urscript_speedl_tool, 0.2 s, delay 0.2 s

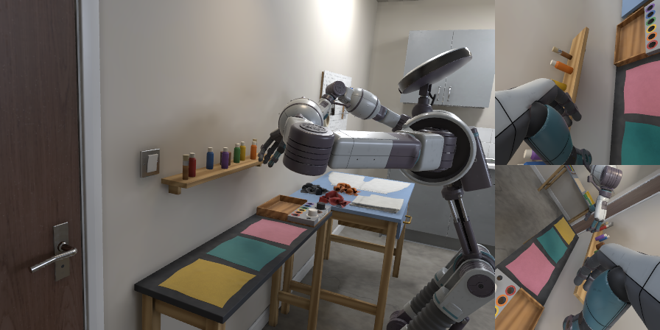R 335 175 1913, -37 91 19, -46 0 -89, 58, tips 21 18 153, 30 97 154, 6 97 154. L 98 265 1473, -44 89 -13, 29 1 -96, 55, tips 22 -20 153, 30 -96 155, 5 -95 155. Base. Camera 1437, 1 19 98, 100 -6 0

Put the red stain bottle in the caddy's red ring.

speedl(in_tool([0.000, 0.000, 0.000, 0.00, 0.00, 0.00]), a=5) # right
rq_move(129) # right
set_thumb([0.000, 0.000, 0.000]) # right
set_index([0.000, 0.000, 0.000]) # right
set_middle([0.000, 0.000, 0.000]) # right
speedl(in_tool([-0.179, 0.108, -0.012, -0.01, -0.01, 0.04]), a=5) # left
rq_move(136) # left
set_thumb([0.000, 0.000, 0.000]) # left
set_index([0.000, 0.000, 0.000]) # left
set_middle([0.000, 0.000, 0.000]) # left
set_base([0.000, 0.000, 0.00])
